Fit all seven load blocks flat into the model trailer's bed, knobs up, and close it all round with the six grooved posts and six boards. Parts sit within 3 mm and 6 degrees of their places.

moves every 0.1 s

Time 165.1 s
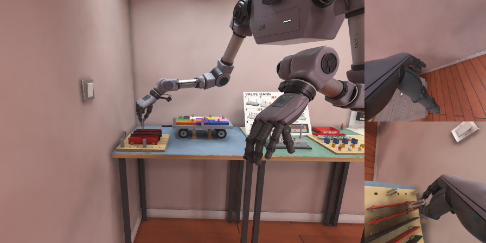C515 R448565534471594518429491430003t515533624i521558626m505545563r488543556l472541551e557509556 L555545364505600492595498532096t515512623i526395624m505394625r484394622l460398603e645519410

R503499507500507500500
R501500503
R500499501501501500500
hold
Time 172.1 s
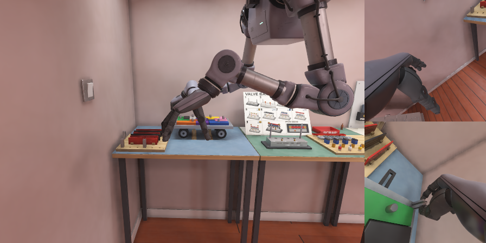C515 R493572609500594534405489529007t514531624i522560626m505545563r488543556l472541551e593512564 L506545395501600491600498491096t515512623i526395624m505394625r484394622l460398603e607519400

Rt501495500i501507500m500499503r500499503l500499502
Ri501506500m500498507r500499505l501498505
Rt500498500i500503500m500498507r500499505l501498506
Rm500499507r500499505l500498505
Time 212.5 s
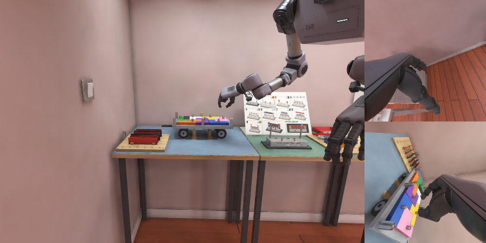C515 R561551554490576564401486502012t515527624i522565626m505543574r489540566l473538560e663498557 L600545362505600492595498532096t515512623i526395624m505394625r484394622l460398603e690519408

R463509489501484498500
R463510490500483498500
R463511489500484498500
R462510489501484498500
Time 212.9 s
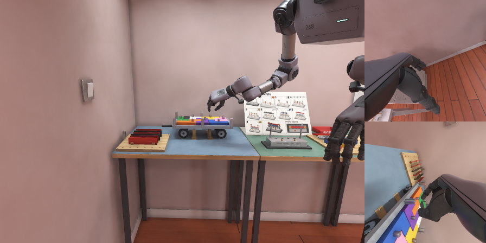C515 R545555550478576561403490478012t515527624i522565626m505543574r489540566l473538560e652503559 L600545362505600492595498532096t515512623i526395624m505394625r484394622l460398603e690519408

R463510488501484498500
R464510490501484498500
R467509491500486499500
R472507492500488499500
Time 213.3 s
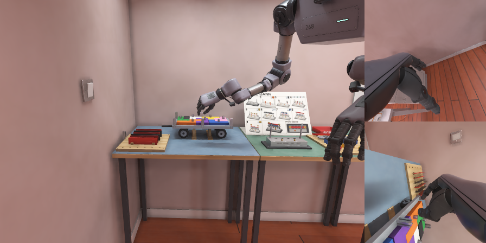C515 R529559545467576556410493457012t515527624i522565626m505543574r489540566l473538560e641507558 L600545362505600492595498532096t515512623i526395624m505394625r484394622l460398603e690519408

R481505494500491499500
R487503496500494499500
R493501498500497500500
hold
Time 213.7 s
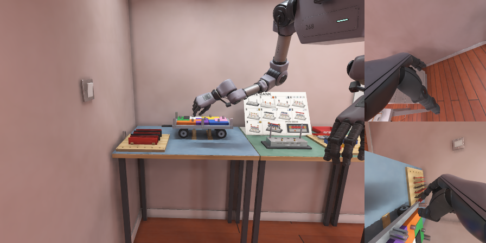C515 R524560544464576554413494450012t515527624i522565626m505543574r489540566l473538560e637509557 L600545362505600492595498532096t515512623i526395624m505394625r484394622l460398603e690519408

hold
hold
hold
B503498500
B509491500
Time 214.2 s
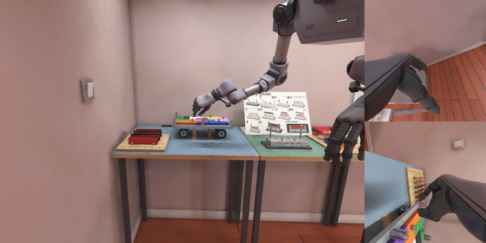C515 R524561544464576554413494450012t515527624i522565626m505543574r489540566l473538560e636508558 L599545362505600492595498532096t515512623i526395624m505394625r484394622l460398603e690519408

R499500501 B518482500
B527473500
B535464500
B541459501
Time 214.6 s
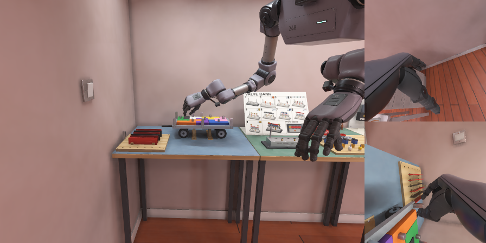C515 R508561551463576554413493450012t515527624i522565626m505543574r489540566l473538560e623508564 L583545370505600492595498532096t515512623i526395624m505394625r484394622l460398603e676519414

B544455501
B545454500
B543456500
B541459500
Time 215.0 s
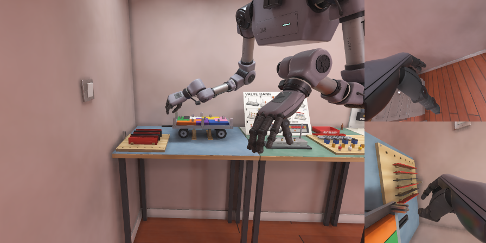C515 R483561563463576554413493450012t515527624i522565626m505543574r489540566l473538560e598508575 L558545381505600492595498532096t515512623i526395624m505394625r484394622l460398603e651519425

R500500499 B536464501
B528472501
B520480500
B510489500
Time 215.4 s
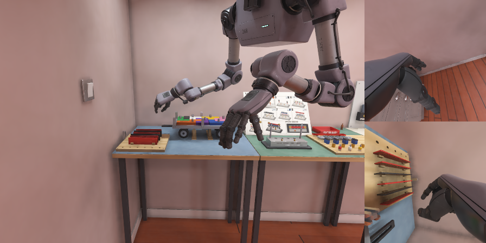C515 R468560569463576554414493450012t515527624i522565626m505543574r489540566l473538560e581508582 L544545387505600492595498532096t515512623i526395624m505394625r484394622l460398603e635519432

hold
hold
hold
hold
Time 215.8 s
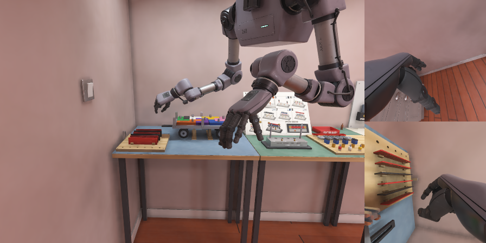C515 R468561569463576554414493450012t515527624i522565626m505543574r489540566l473538560e580508583 L544545387505600492595498532096t515512623i526395624m505394625r484394622l460398603e634519433

hold
hold
R495502498500498500500
R488504497501495499500
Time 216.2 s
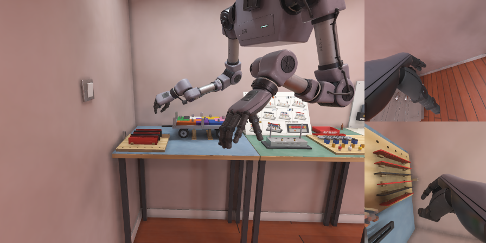C515 R467561568462576553415494448012t515527624i522565626m505543574r489540566l473538560e580509582 L544545387505600492595498532096t515512623i526395624m505394625r484394622l460398603e634519433

R479507495501491499500
R474509493501489499500
R467511491502486499500
R464513490502484499500
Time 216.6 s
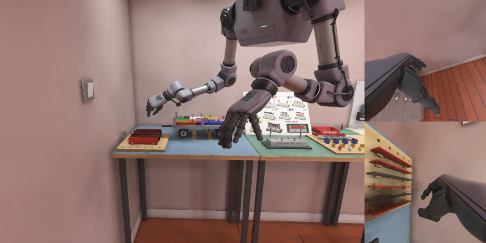C515 R454566565455575548425497434012t515527624i522565626m505543574r489540566l473538560e571512579 L544545387505600492595498532096t515512623i526395624m505394625r484394622l460398603e634519433

R461513490502484499500
R462513491502484498500
R462513490502483498500
R462513490502483499500
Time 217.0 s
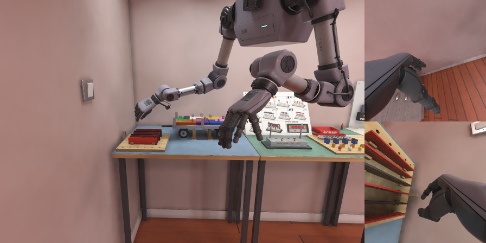C515 R437571560446575538443500418012t515527624i522565626m505543574r489540566l473538560e555514573 L544545387505600492595498532096t515512623i526395624m505394625r484394622l460398603e634519433

R463513490503484500500
R462513490503484500500
R466511491502485499500
R471509493502487499500
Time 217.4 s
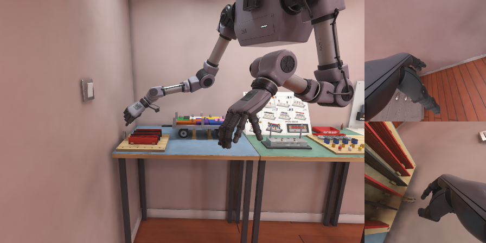C515 R421577556439574528463504407012t515527624i522565626m505543574r489540566l473538560e537512566 L544545387505600492595498532096t515512623i526395624m505394625r484394622l460398603e634519433

R479507495501490499500
R487505496501493500500
R494502498
hold
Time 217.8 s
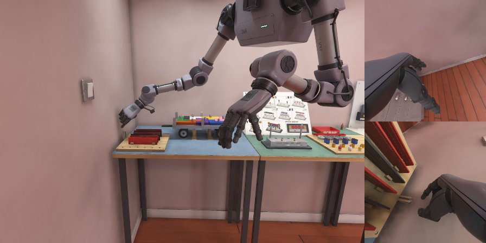C515 R416578555437574524471505405012t515527624i522565626m505543574r489540566l473538560e527509563 L544545388505600492595498532096t515512623i526395624m505394625r484394622l460398603e634519433

hold
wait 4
R501501500
hold
R501500500
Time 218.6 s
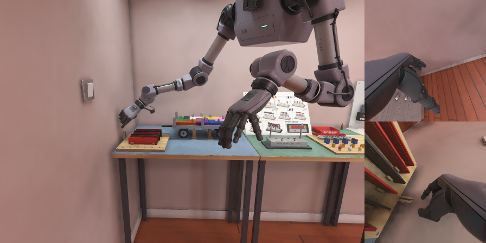C515 R417578555437574524470505405012t515527624i522565626m505543574r489540566l473538560e527509563 L544545387505600492595498532096t515512623i526395624m505394625r484394622l460398603e634519433

hold
hold
R500506499500502500500
R499512499499504500500
R499517498
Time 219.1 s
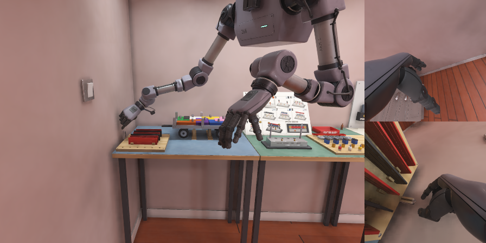C515 R417581555438574525468505405012t515527624i522565626m505543574r489540566l473538560e526509561 L544545387505600492595498532096t515512623i526395624m505394625r484394622l460398603e634519433

R499520500500501500500
R500520500
R500515500
R500508500
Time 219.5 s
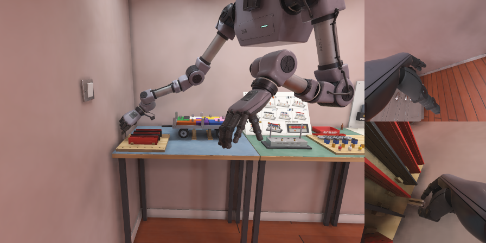C515 R416589554438574526467505406012t515527624i522565626m505543574r489540566l473538560e521507557 L544545387505600492595498532096t515512623i526395624m505394625r484394622l460398603e634519433

hold
hold
Rt501501500i500498500
Rt500505500i499494500
hold
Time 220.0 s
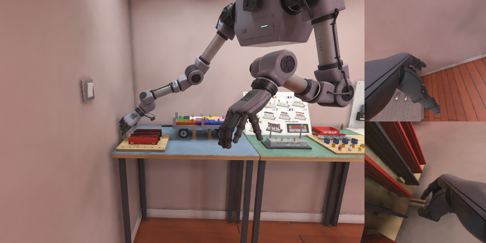C515 R416590554438574526467505406010t515528624i522563626m505543574r489540566l473538560e520507557 L544545387505600492595498532096t515512623i526395624m505394625r484394622l460398603e634519433

Rt500504500i500494500
Rt500504500i499494500
Rt500501500i500497499
Rt501505498i500494497m500500499r500500499l500500499
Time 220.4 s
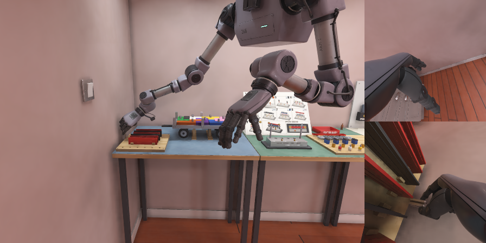C515 R416589554438574525467505406005t515531625i521559627m505543574r489540566l473538560e520507557 L544545387505600492595498532096t515512623i526395624m505394625r484394622l460398603e634519433

Rt501509497i499492496m500500497r500500497l500500497
hold
Rm500500497r500500497
Rm500500497r500500497l500500498
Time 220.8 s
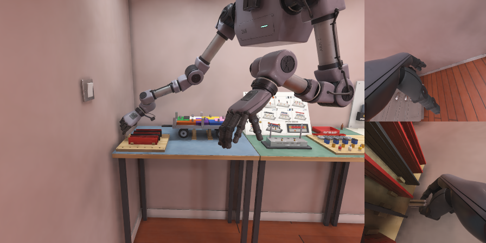C515 R416590554438574526467505406003t514533624i521558625m505543571r489540563l473538557e520507557 L544545387505600492595498532096t515512623i526395624m505394625r484394622l460398603e634519433

Ri499492498m500500497l500500498
Rm500500497r500500497l500500498
R500499500m500500497r500501497l500500498
R502494500
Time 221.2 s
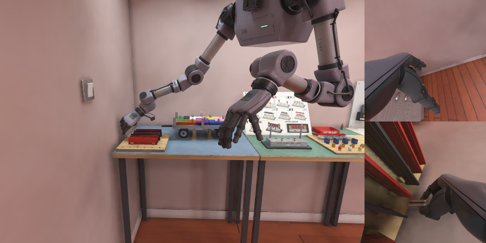C515 R416589554438574526467505406003t514533624i521558626m505543567r489540559l473538554e520507557 L544545387505600492595498532096t515512623i526395624m505394625r484394622l460398603e634519433

R504488501t502507498m500500497r500501498l500501498
R507479503
R509471503
R512467504t502506499i499493497m500501499r500501499l500501499
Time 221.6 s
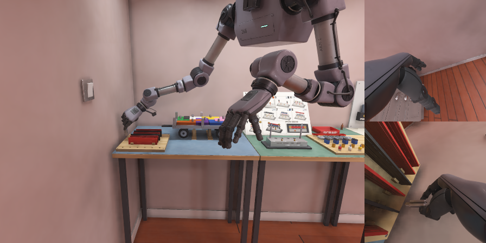C515 R419581555438574526467505406003t514533623i521558626m505543564r488541557l473539553e529510563 L544545388505600492595498532096t515512623i526395624m505394625r484394622l460398603e634519433

R512466504t502507499i499492497
R510473503m500501499r500501499l500501499
R506481501t502508498m500501499r500501499l500501499
R503490500
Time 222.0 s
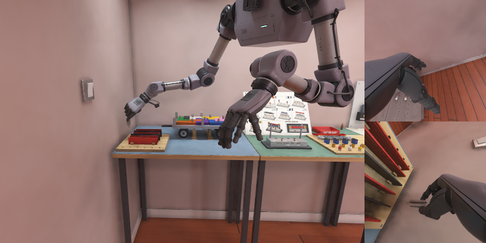C515 R423569556438574526467505406004t514532624i521557625m505545563r488542556l472540551e538511571 L544545388505600492595498532096t515512623i526395624m505394625r484394622l460398603e634519433

hold
hold
hold
R505497502500502500500
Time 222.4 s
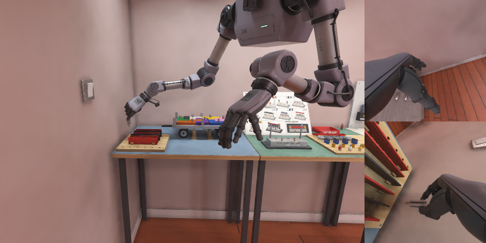C515 R424568557438574526467505406004t514533624i521558626m505545563r488543556l472540551e538510572 L544545387505600492595498532096t515512623i526395624m505394625r484394622l460398603e634519433

R511494505500505500500
R520490508499508500500
R527486510498511500500
R533483513498513500500
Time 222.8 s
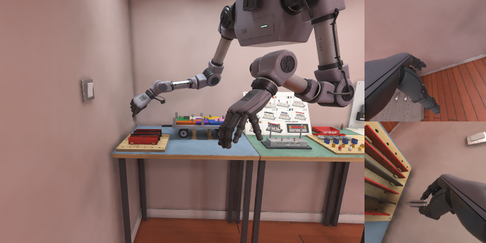C515 R434563561442575533454503411004t514533624i521558626m505545563r488543556l472540551e547510578 L544545387505600492595498532096t515512623i526395624m505394625r484394622l460398603e634519433

R536480515498515500500
R537479515498516501500
R537479514498516501500
R534481512499514501500
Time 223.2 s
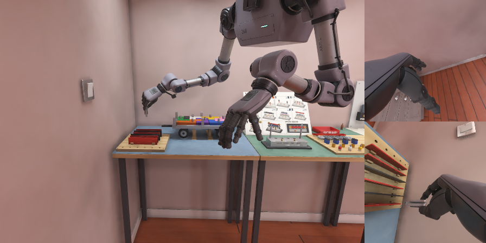C515 R450554567450576543435500424004t514533624i521558626m505545563r488543556l472540551e563505589 L544545387505600492595498532096t515512623i526395624m505394625r484394622l460398603e634519433

R527484511499512501500
R519489509499509501500
R513493506500506500500
R507496503500503500500
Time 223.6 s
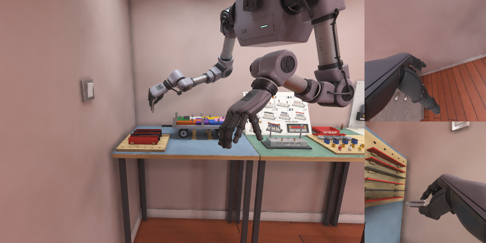C515 R458550570455576547427499432004t514533624i521558626m505545563r488543556l472540551e569499596 L544545388505600492595498532096t515512623i526395624m505394625r484394622l460398603e634519433

hold
hold
hold
B499501497
B498504488
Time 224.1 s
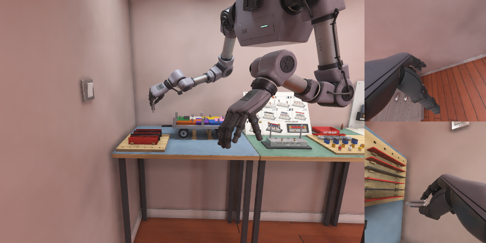C515 R459549571455576548426499433004t514533624i521558626m505545563r488543556l472540551e570498597 L543545388505600492595498532096t515512623i526395624m505394625r484394622l460398603e634519433

B497507475
B497510462
B496513451
B495517440
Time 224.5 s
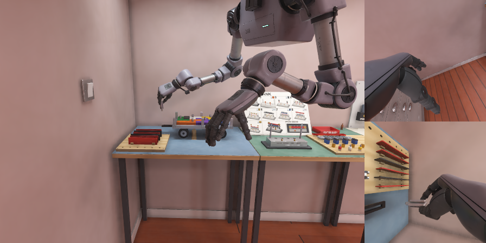C515 R473550584461576553419499442004t514533624i521558626m505545563r488543556l472540551e584498596 L535545391504600491598498520096t515512623i526395624m505394625r484394622l460398603e630519426

B494519433
B493520426
B493521424
B494520425
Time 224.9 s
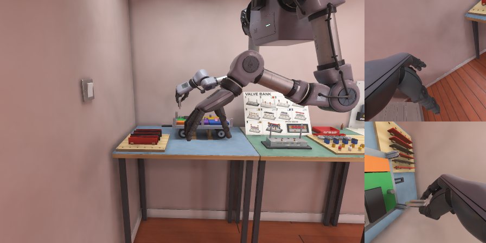C515 R502550601474576560408499461004t514533624i521558626m505545563r488543556l472540551e612498589 L521545399502600490600498498096t515512623i526395624m505394625r484394622l460398603e622519413

B494520426
B494519429
B495517438
B496515447
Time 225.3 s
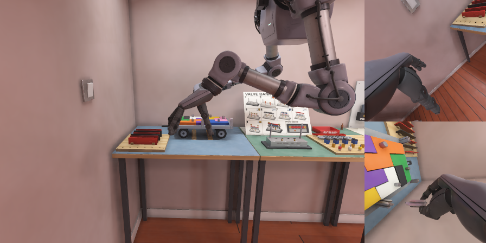C515 R531550611486576564402499480004t514533624i521558626m505545563r488543556l472540551e638498577 L509545410500600490598498478096t515512623i526395624m505394625r484394622l460398603e610519402

B496512457
B497508469
B498505481
hold
